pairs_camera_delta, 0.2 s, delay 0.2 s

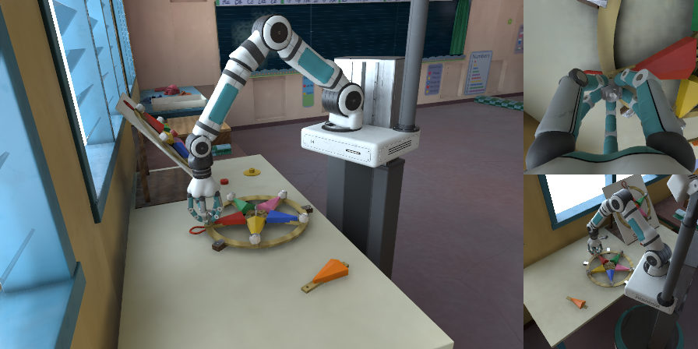R -183 142 1154, 5 93 37, 59 28 -76, 25, tips 0 -21 146, 21 -6 146, 12 18 146, -11 16 146, -18 -6 145. Base. Camera 610, -5 -93 -37

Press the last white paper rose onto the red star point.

position x=-1 y=-1 z=+1 grip=-15 thumb thumb_x=+0 thumb_y=+11 thumb_z=-5 index index_x=-17 index_y=+9 index_z=-10 middle middle_x=-9 middle_y=-12 middle_z=-7 ring ring_x=+12 ring_y=-15 ring_z=-11 little little_x=+17 little_y=+4 little_z=-9 | base forward=+0 left=+0 turn_left=+0.0
